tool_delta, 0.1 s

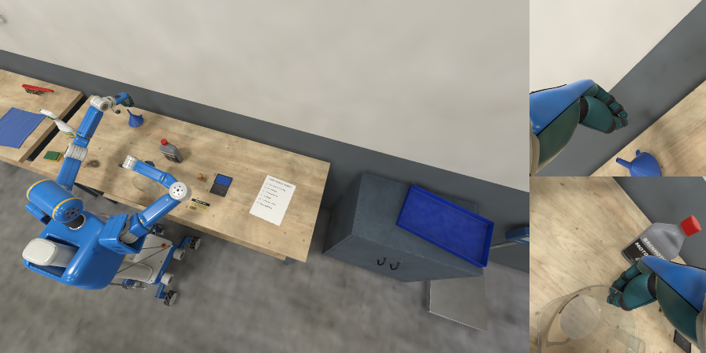R -726 1358 681, -10 95 -30, 30 31 90, 0, tips 16 38 125, 22 52 125, 5 51 125. L -889 1225 1135, 10 96 27, -35 29 -89, 0, tips 15 -40 124, 21 -51 125, 4 -51 125. Base. Camera 1477, 0 90 44, 100 0 0

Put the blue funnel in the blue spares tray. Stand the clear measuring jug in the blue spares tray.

R500499501500500500500t500514495i499492497m500495498 L500501499500500500500t501493498i499505498m500502499 B500500500
